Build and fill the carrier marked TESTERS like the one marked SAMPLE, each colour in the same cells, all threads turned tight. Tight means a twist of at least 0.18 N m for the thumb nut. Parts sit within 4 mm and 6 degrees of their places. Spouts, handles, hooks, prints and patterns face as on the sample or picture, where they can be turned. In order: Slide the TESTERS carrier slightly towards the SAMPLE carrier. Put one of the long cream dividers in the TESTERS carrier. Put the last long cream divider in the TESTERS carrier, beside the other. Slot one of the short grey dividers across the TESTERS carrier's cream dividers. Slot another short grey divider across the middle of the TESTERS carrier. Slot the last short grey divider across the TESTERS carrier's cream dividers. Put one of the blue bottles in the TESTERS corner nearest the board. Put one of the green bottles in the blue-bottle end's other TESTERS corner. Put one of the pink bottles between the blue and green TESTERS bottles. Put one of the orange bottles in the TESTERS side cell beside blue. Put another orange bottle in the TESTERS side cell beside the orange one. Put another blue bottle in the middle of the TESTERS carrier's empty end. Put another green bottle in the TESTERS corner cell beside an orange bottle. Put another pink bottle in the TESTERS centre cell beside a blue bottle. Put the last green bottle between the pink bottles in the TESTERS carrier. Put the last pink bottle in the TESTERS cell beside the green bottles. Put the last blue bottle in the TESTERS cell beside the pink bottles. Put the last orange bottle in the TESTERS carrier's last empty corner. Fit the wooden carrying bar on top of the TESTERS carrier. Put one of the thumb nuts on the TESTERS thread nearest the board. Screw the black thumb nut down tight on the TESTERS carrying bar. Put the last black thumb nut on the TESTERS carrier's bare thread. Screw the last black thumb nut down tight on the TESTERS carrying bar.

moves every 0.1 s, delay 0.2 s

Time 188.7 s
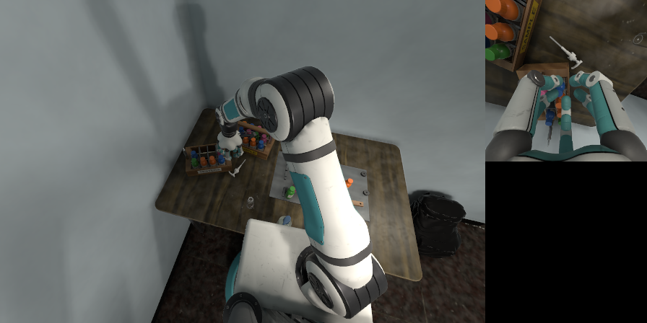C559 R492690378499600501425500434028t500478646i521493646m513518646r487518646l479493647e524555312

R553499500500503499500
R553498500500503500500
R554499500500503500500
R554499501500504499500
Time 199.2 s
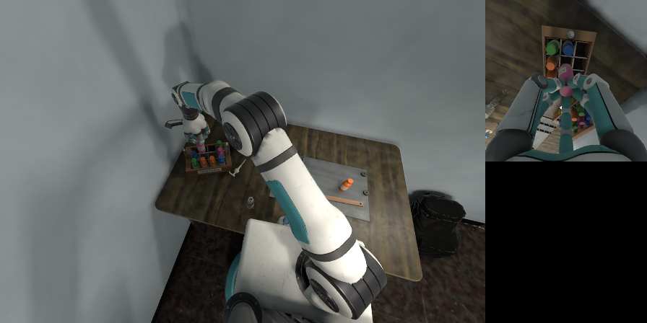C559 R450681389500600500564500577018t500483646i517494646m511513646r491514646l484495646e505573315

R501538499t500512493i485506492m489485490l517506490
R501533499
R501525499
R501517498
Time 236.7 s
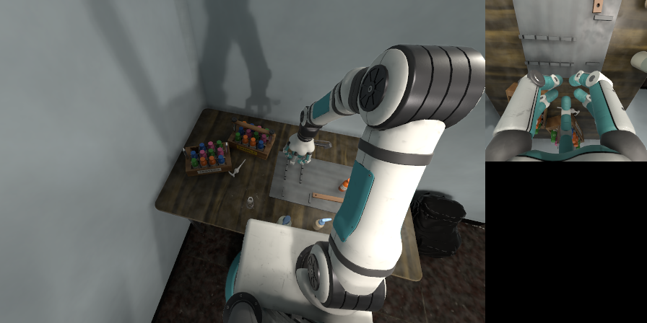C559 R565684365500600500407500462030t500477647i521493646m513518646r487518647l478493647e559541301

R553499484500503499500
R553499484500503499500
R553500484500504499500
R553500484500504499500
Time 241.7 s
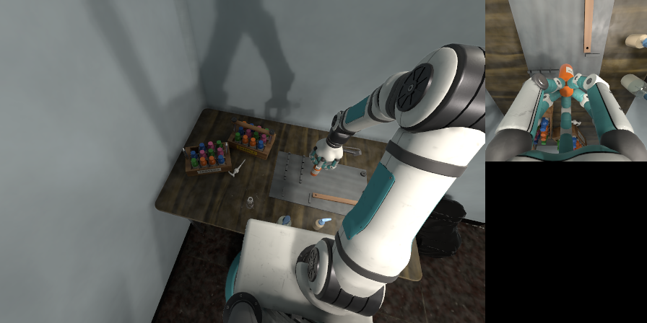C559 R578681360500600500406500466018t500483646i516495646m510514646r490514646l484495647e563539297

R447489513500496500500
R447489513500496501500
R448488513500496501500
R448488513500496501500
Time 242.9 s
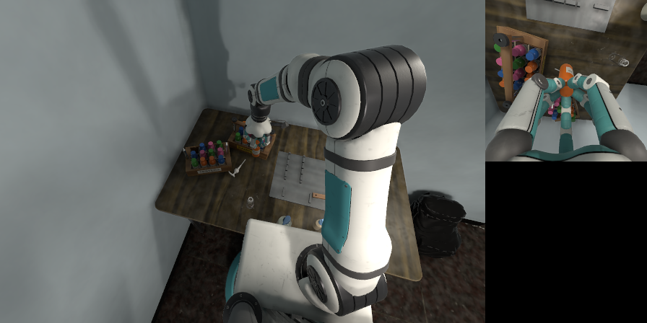C559 R510667379501600499414500450018t500483646i516495646m510514646r490514646l484495647e536543301

R448489513500496500500
R448489513500496500500
R447489513500496501500
R448489513500496501500
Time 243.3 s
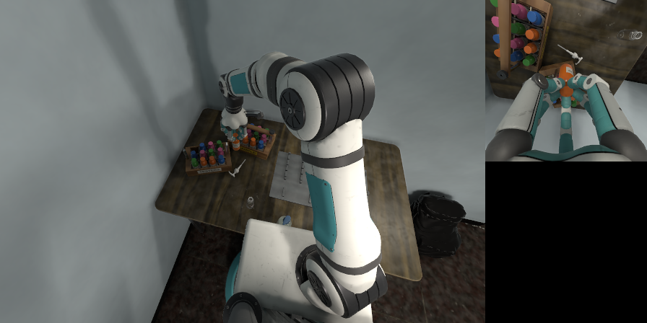C559 R487663385501600500417501445018t500483646i516495646m510514646r490514646l484495647e526549305

R448491513501496501500
R447494513501496501500m488485489
R447497512500496501500
R448505512500496500500
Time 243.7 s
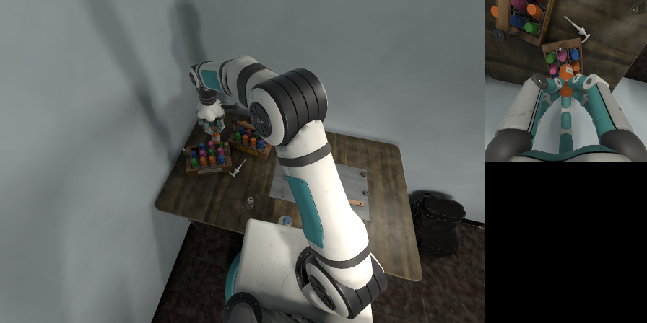C559 R464659391500600500420500440018t500483646i516495646m510514646r490514646l484495647e515559310

R450513512501496500500
R457524511501497501500
R467532508500498501500
R481534504500499501500
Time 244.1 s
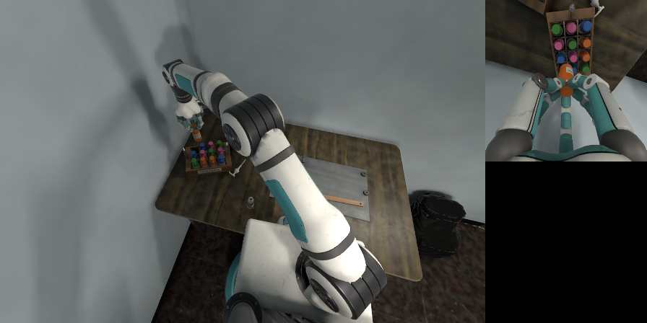C559 R443665396501600500424501436018t500483646i516495646m510514646r490514646l484495647e503579317

R492529502
R499515500
hold
R501498499t500510495i486505492m489487490r509486491l516505491
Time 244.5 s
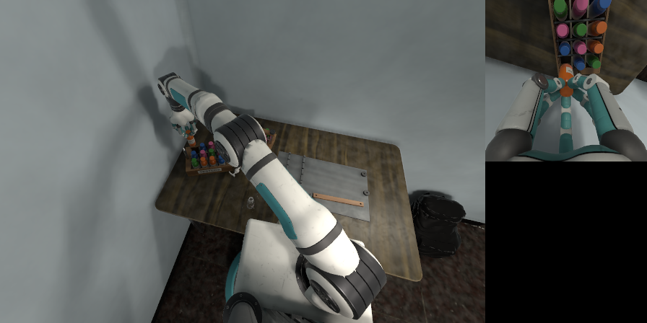C559 R437678398501600499424500435018t500483646i516495646m510514646r490514646l484495647e499592319

Rt500508496i489504494m491489492r507489493l513504493
R501501498
R502510499501501500500
R502521499500502500500
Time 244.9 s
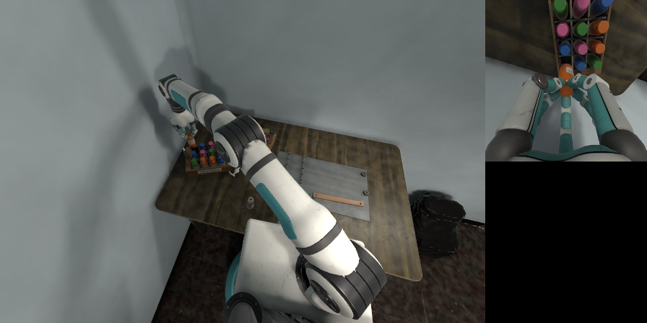C559 R437678398500600500424500435018t500483646i516495646m510514646r490514646l484494647e499592320

R502533499500502500500
R501539499
R501538499
R501533499
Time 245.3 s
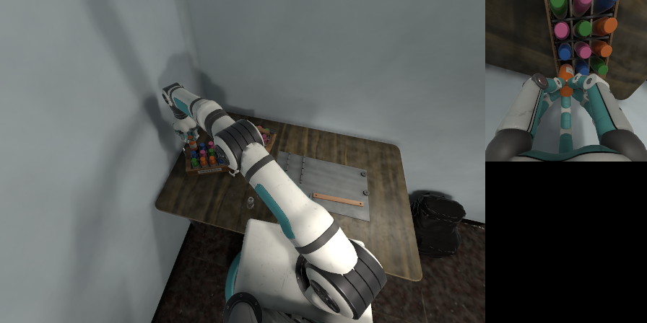C559 R438689398501600500423500437018t500483646i516495646m510514646r490514646l484494647e499597321

R501525498
R501517498
R501507498
hold
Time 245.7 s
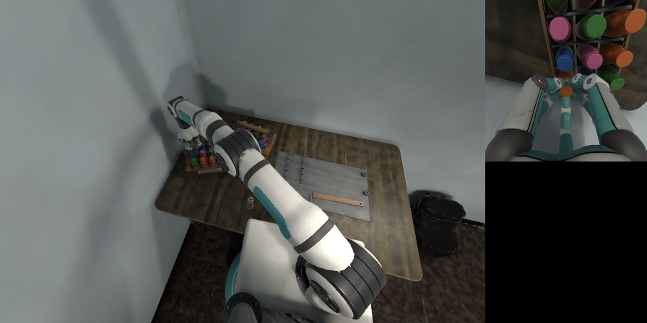C559 R438702398500600500423500437018t500483646i516495646m510514646r490514646l484494647e498606322

Ri488504493r508489493l514505492
hold
Rt500507496i491503495m493491494r506492495l511504494
Rt500502499i497501498m498497498r502497498l504501498
Rt500499500i501500500m500501500r499500500l499500500
Rr499500500
Rt500499500m500501500r499500500l499500500
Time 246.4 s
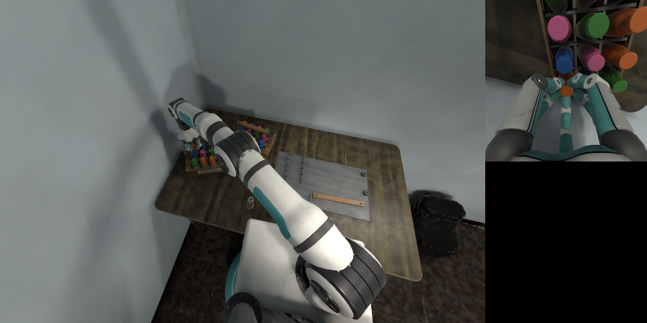C559 R437704398500600500423500437021t500482646i518494646m511515647r489514647l483494647e498608322

Rt500499500i501500500r500501500l499500500
Rt500497500i502499500m501502500r499502500l498499500
Ri503499500
R501499499t500499500i502499500
Ri501500500l498499500
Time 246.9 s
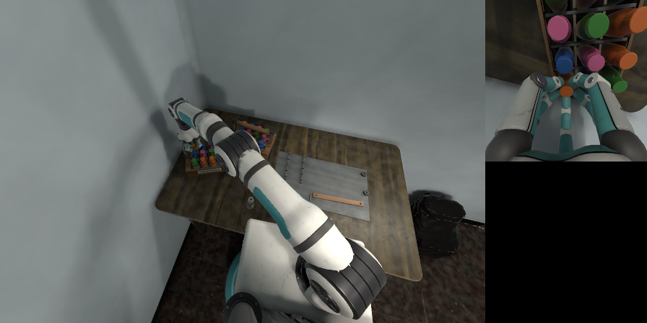C559 R438704398500600500423500437025t500480647i519494646m512517647r488516647l481494647e498608322

R501497498
R501487498t500499500m501500500r500501500l499500500
R501476498t500499500
R502464499
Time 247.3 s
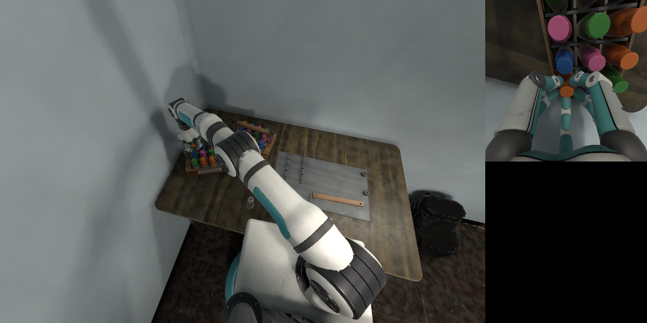C559 R438704398500600500423500437026t500479647i521494646m512517647r488517647l480493647e498608322

R502457498
R501456498
R501462498
R501478498
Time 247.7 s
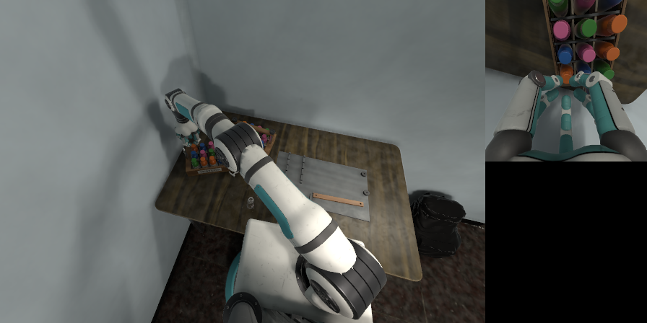C559 R438690398500600500423500437027t500478647i521494646m513517647r488517647l479493647e498598321

R501491499
hold
hold
hold
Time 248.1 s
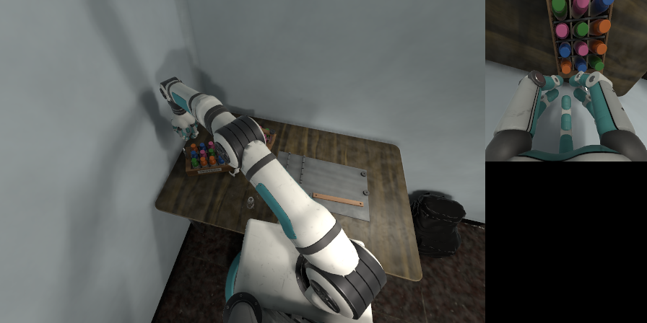C559 R437680398500600500423500437028t500478647i521494646m513517647r488518647l479493647e499593320

hold
R502499497
hold
R502498498
hold
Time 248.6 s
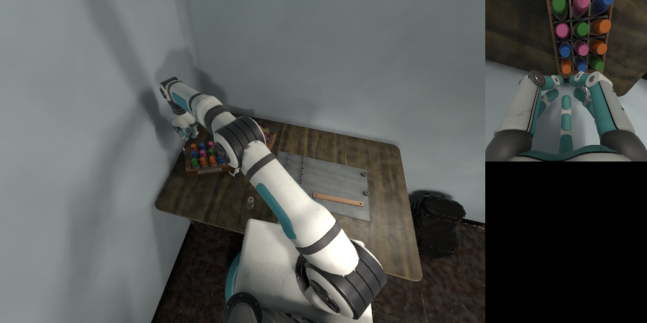C559 R438681398500600500423500437028t500478647i521494646m513517647r488518647l479493647e499593320

hold
hold
Rt500497501i505498502m502503501r498503501l495499501
Rt500480506i518494506m511516505r488516505l481494505
Rt500461506i555482504m525535506r475534506l447483504
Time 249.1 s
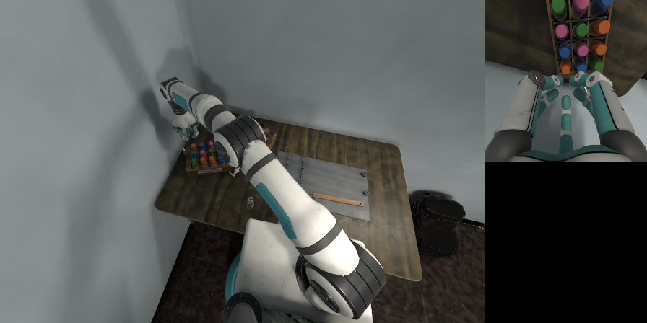C559 R438680398500600500423500437028t500478647i521493646m513518647r487518647l479493647e499592320

Rt500448502i574476491m533545501r468543501l419474485
Rt500453495i570477480m526536497r473536497l433478482
Rt500469493m519526493r480527493l460487481
Rt500484495l486495491
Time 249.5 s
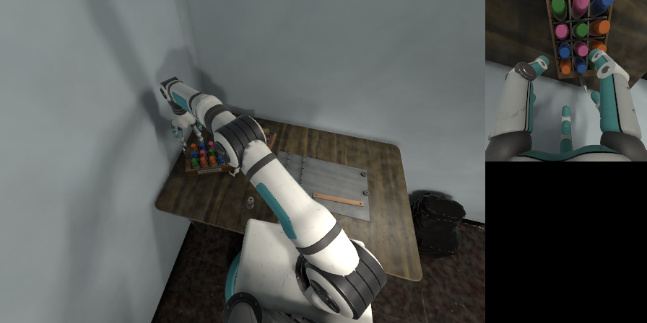C559 R438680398500600500423500437130t500426651i590471645m543559652r458558652l408470644e499592320

Ri508497493l490497491
Ri507498494r498503499
Ri504499496l494498495
Ri503499497
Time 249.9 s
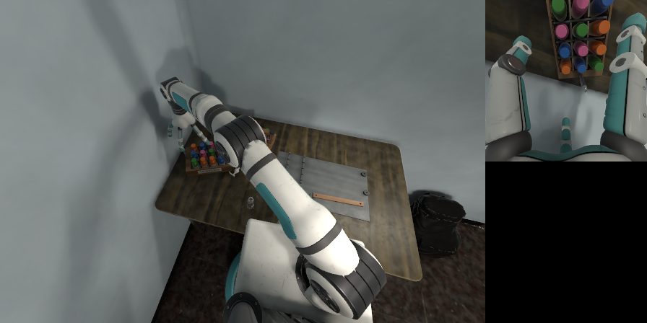C559 R438680398500600500423500437158t500410646i610464632m553572647r447573647l390464631e499592320

R504492497t500507500m498497500r503497500
R510482495500501500500t500511500m496494500r505494500
R521479492500504500500t500512500m494492500r506492500
R534488487500508500500t500510500m494492500r506492500
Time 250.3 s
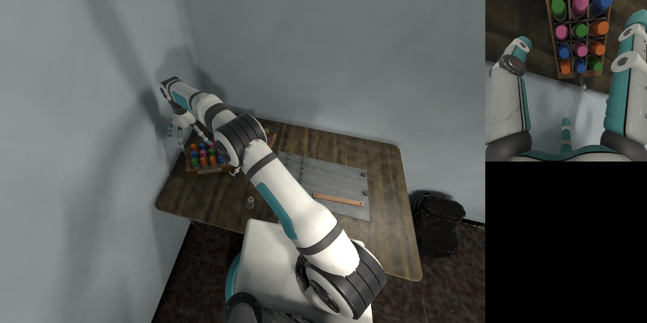C559 R440677397500600500422500437155t500416647i611464631m551569647r450570647l387463629e501588319

R542497484500511500500t500507500m494492500r506492500
R544503482500514500500t500505500m494491500r506491500
R544507483500517500500t500504500m493491500r506492500
R544509483500518500500t500505500m493491500r506492500
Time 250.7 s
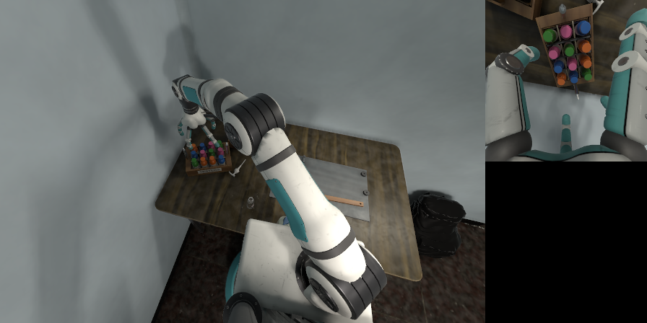C559 R453675392500600500415500447133t500426647i611464631m544560647r456561647l387463629e506573316

R544508483500519500500t500506500m493491500r506492500
R543508484500519500500t500507500m493491500r506491500
R543508484499519500500t500508500m493491500r506491500
R543508484499519499500t500508500m493490500r506491500
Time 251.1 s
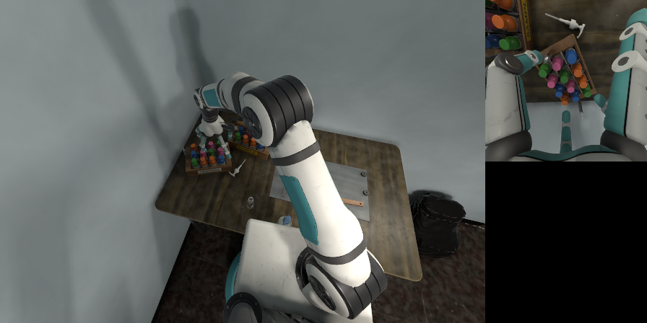C559 R474679385499600501403500476109t500434647i611464631m535548647r464550647l387463629e517559312

R543507484500519499500t500508500m493490500r507491500
R543508483500518500500t500508500m493490500r507491500
R543508483500518500500t500508500m493490500r507490500
R543508484500519499500t500509500m493490500r507490500
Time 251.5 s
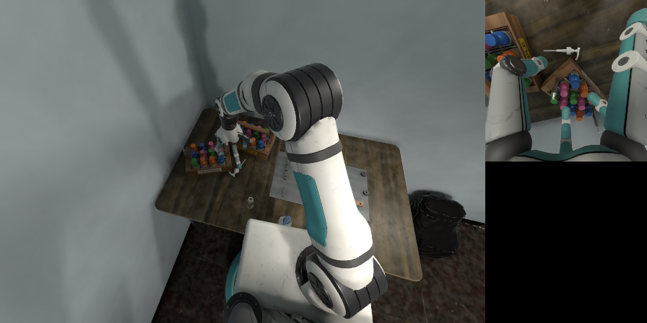C559 R492683378499600500400499504085t500444647i611464631m527537647r471539647l387463629e525552309

R543508484500519499500t500510500m493490500r507490500
R543508483500519500500t500511500m493490500r507490500
R543508484500519500500t500512500m493491500r507490500
R543508484500519500500t500512499m496495499r504495499
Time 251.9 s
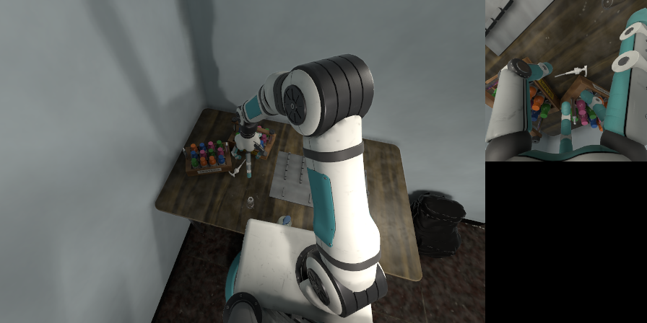C559 R508687373500600500404500528062t500454647i611464631m520527647r478529647l387463629e531549308

R542508484500518500500t500511499m497496499r504495499
R543508483500518500500t500511500r503496500
R543508484500519499500t500503500r501499499
R543508484499519499500t500502499i501500499m497496499r503496498l501501501
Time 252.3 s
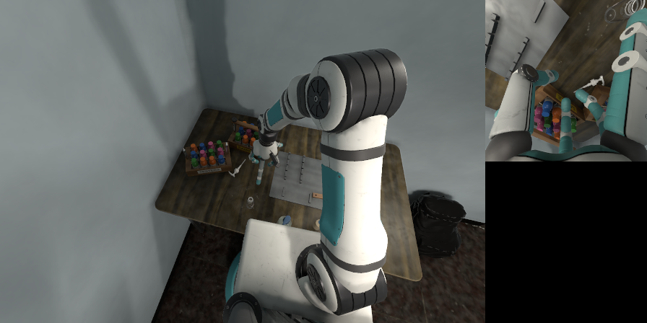C559 R528691365499600501417499556038t500469646i611464631m514520646r485521647l387463629e541546306

R543509483499519500500t500501500i502499498m500500501r501499500l501500500
R543509484500519500500t500504501
R543508484500518499500t500503501i502499498m501502501l499500499
R543508484500518499500t500501500m500500499r500499500
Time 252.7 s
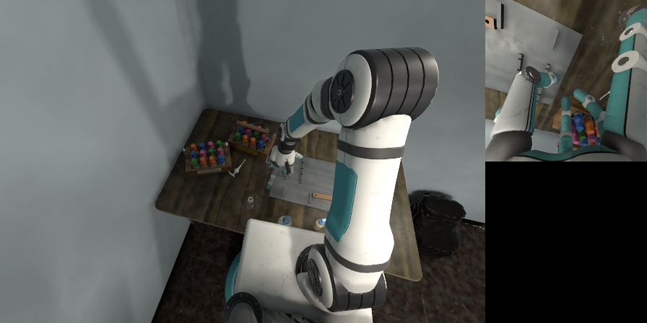C559 R546695359499600500437500578034t500472646i612464630m513519647r486519646l389464630e549545307

R543508483500519500500t500502500m501500500r500500499
R542508483500519500500r500500499
R542509484500519499500r500501500
R543509484500519499500
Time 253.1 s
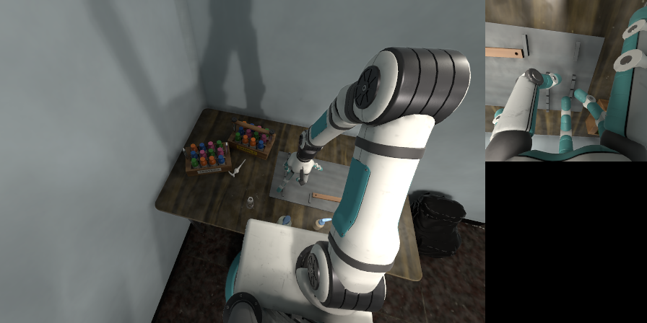C559 R564699352499600500461500592032t500475647i613463629m514519647r486519646l387464629e559545307

R543508484500519500500
R543508484500519500500
R543508484500518499500
R544509483500518499500
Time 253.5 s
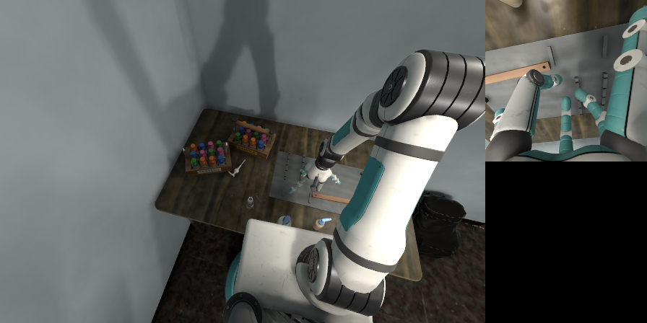C559 R582703346499600500488500599033t500476647i613463629m514519647r486520646l387464629e570547307

R545509483500518499500
R546511483500516500500
R543514484500512500500
R533518487500507499500
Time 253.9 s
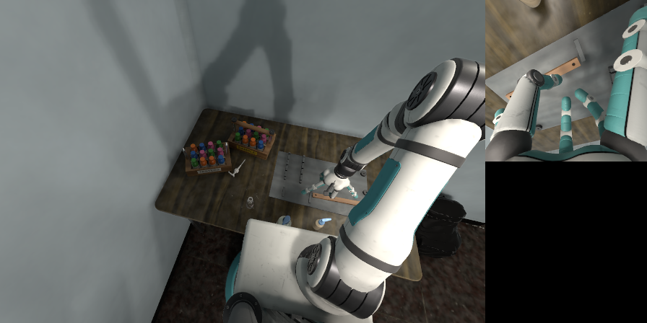C559 R601708339499600500514500599033t500476647i613463629m514519647r486520646l387464629e582551305

R520520492500503499500
R508513496
hold
hold
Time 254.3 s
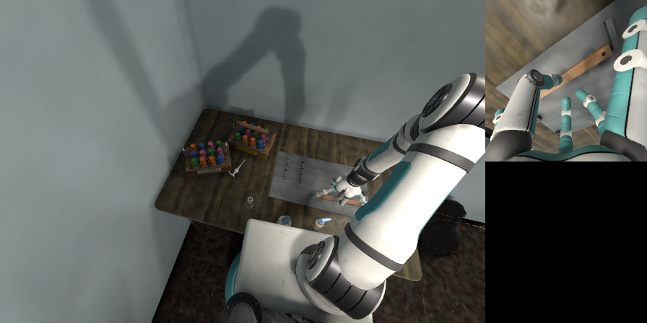C559 R611715335499600500521500598033t500476647i613463629m514519647r486520646l387464629e590557306

hold
hold
hold
R499500500
hold
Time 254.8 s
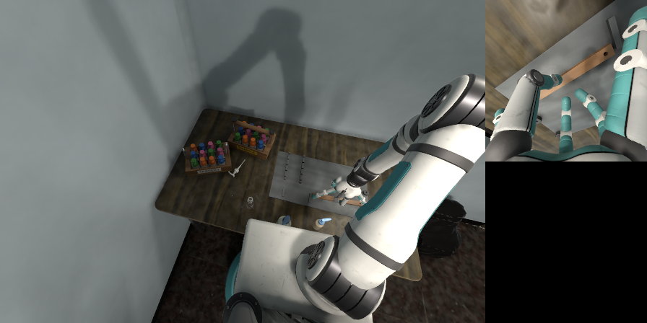C559 R611715335500600500521500598033t500476647i613463629m514519647r486520646l387464629e590557307

hold
R500501500
R500509500
R499518499
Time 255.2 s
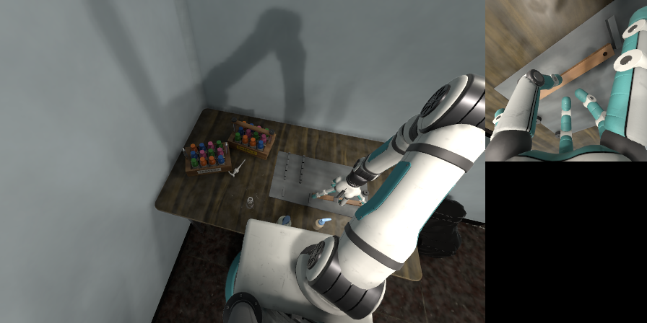C559 R611715335500600500521500598033t500476647i613463629m514519647r486520646l387464629e590557307

R499520499
R500518499
R500510499
R500503499
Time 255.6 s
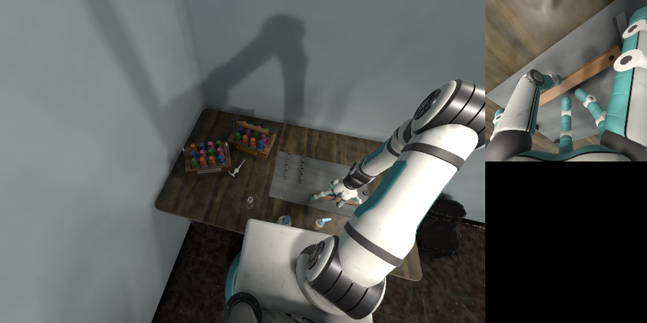C559 R610723335500600500521500598033t500476647i613463629m514519647r486520646l387464629e593563311

hold
hold
Rt500504500m497497500r502497500
Rt500506500m496496500r502496500
Rm496496500r503496500
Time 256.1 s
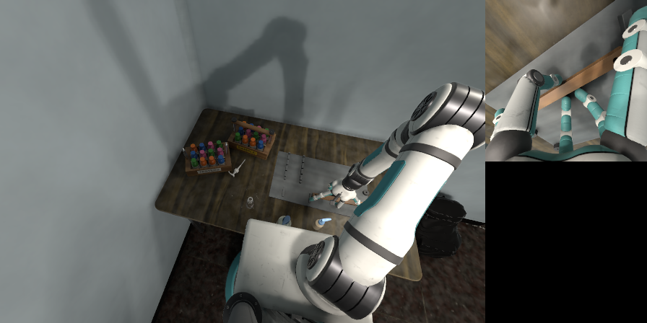C559 R610724335500600500521500598031t500476647i613463629m514519647r486519646l387464629e594564311

Rt500506500m496495500r503496500
Rt500501499m499499499r503496500
Rt500502499m499498499r500499500
Rt500511493i499501501m494491494r505493495l503500502
Rt500520488i496501504m490485490r509487490l506501505
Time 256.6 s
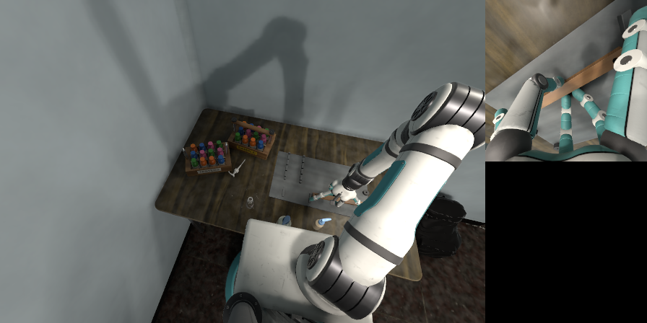C559 R610724335500600500521500598023t500480648i613463629m511516648r489516647l387464629e594564311

Rt500526484i493502506m487481486r512482487l506502505
Ri492502506m489482487r510483488l506502505
Rt500524485i494502505m490481488r508483489l506502505
Ri494502505m494481489r506483490l506502505
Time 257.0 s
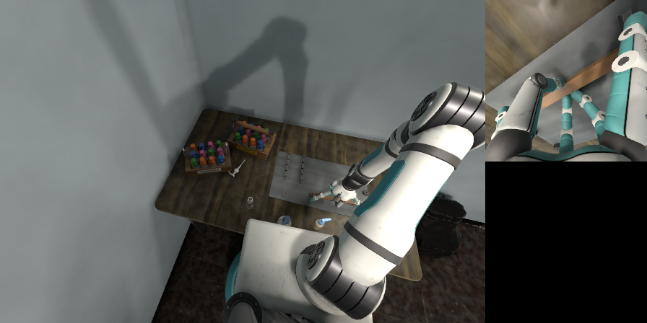C559 R610724335500600500521500598017t500483646i608465634m507515645r493515645l392465633e594564312

Ri494502504l506502504
Ri496501503m495481489r505482490l506502504
Ri498501501l506502504
Ri505499496l493498494
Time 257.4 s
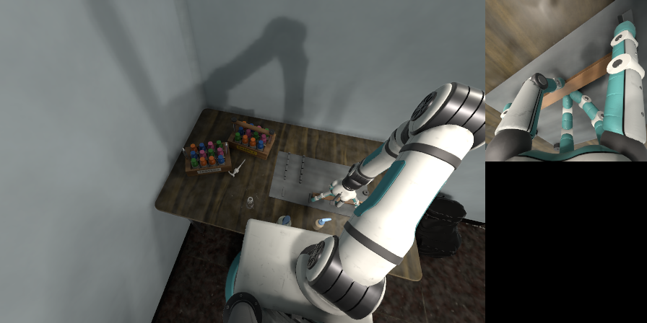C559 R610724335500600500521500598017t500483646i600467640m507514645r493515645l399467639e594564311

Rl492498494
Rt500524484
Ri505498495l491497493
Ri505498495
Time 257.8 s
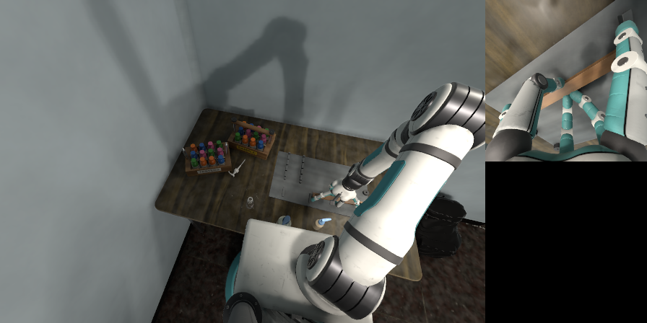C559 R610724335500600500521500598017t500483646i603467637m507514645r493514645l395466635e594564311

Ri506498494l495498495
Ri506498495
hold
hold
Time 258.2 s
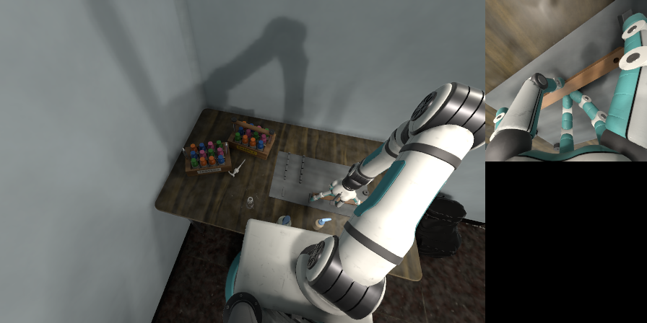C559 R610724335500600500521500598017t500483646i609465631m507514645r493514645l389464630e594564311

hold
R500488499
R498475500
R487466504
R474465508500499500500
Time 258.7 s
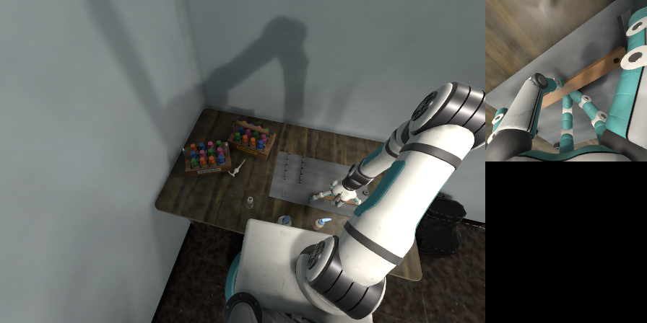C559 R610723335500600500521500598017t500482646i612464629m507514645r493514645l389464630e593563310

R461472512500498500500
R453481514500497500500
R450488516500497500500
R450490516500497500500
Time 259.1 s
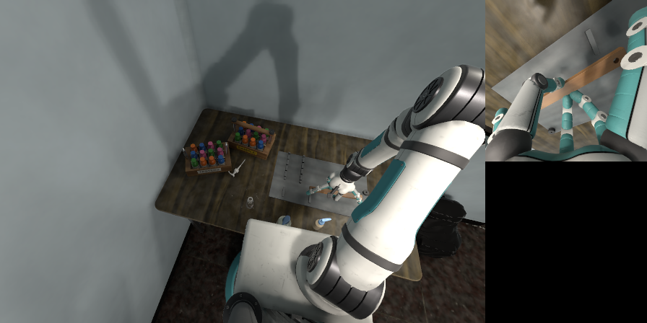C559 R598709340500600500519500598017t500482646i612464629m507514645r493514645l389464630e578550307

R450490516500496501500
R450490516500496501500
R451490516500497501500
R451489516500497501500
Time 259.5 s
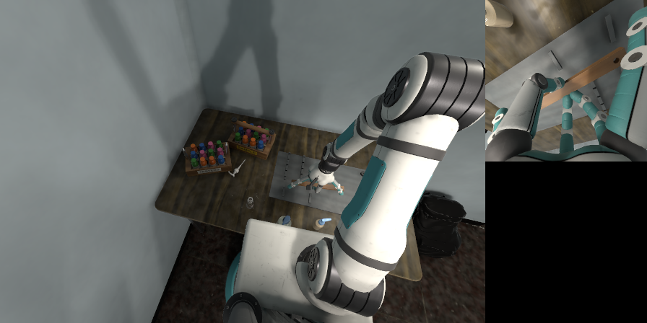C559 R577704347501600500514500599017t500483646i612464629m507514645r493514645l389464630e564547308

R450489516500496501500
R450490516500496501500
R451490517501496501500
R451490516501497501500
